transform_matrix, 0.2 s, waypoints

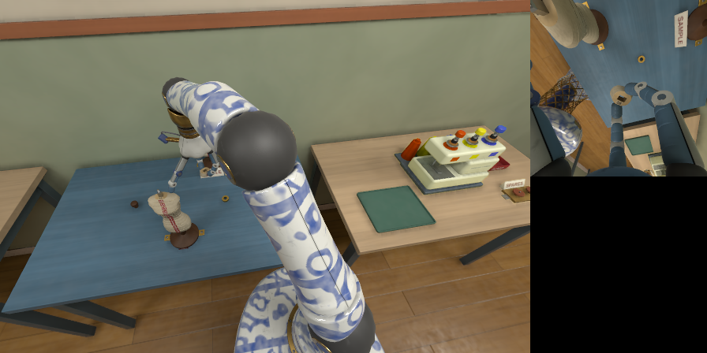R 506 256 294, 1 0 -100, 67 -74 0, 85, tips 0 -111 127, 19 8 148, -19 7 147. Base. Camera 17 139 803, 65 -10 -76, -15 -99 0
matrix: 0.742 0.671 0.008 0.506 0.671 -0.742 0.003 0.256 0.008 0.003 -1.000 0.294; gripper: 0.085; thumb: 0.000 -0.111 0.127; index: 0.019 0.008 0.148; middle: -0.019 0.007 0.147
base: 0.000 0.000 0.000

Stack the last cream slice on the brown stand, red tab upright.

matrix: 0.840 0.543 0.006 0.494 0.543 -0.840 0.011 0.280 0.011 -0.006 -1.000 0.308; gripper: 0.071; index: 0.007 0.006 0.144; middle: -0.006 0.006 0.143
